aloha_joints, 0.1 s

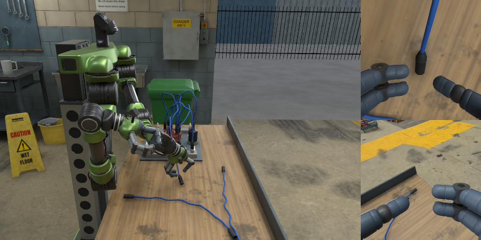R joints 80 33 130 -92 105 -88, 361 -629 353, 80 -44 -40, -51 -86 -8, 26, tips 0 -22 129, 12 21 130, -12 21 131. L joints -67 56 46 128 103 68, 431 -322 64, 8 27 -96, 95 28 16, 27, tips 0 23 130, 12 -21 130, -12 -21 130. Torso joints 494. Base. Camera 442 -1399 750, -1 93 -36, 100 2 1
[-1.167, 0.972, 0.807, 2.236, 1.794, 1.182, 0.22, 0.000, 0.023, 0.130, 0.012, -0.021, 0.130, -0.012, -0.021, 0.130, 1.399, 0.580, 2.270, -1.601, 1.835, -1.540, 0.20, 0.000, -0.022, 0.129, 0.012, 0.021, 0.130, -0.012, 0.021, 0.131, 0.494, 0.000, 0.000, 0.000]

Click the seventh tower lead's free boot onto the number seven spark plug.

[-1.188, 0.895, 0.879, 2.157, 1.747, 1.158, 0.23, 0.000, 0.024, 0.130, 0.012, -0.023, 0.130, -0.012, -0.023, 0.130, 1.399, 0.581, 2.270, -1.601, 1.836, -1.540, 0.21, 0.000, -0.022, 0.129, 0.012, 0.021, 0.130, -0.012, 0.021, 0.130, 0.494, 0.000, 0.000, 0.000]
